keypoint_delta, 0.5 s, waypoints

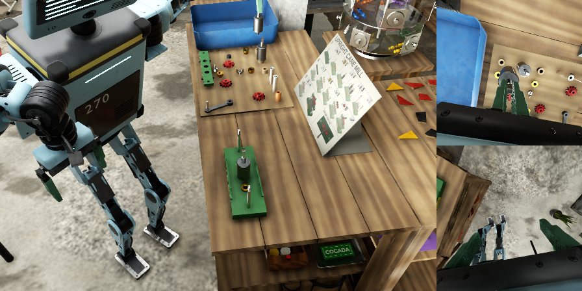R -334 622 528, 0 100 0, -63 0 -78, 110. L 160 758 1629, 10 99 2, 11 1 -99, 9. Base. Camera 1012, -3 71 71, 100 4 0

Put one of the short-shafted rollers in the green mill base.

R500500499500499501500499501 L482454392503500508505501490 B500500500
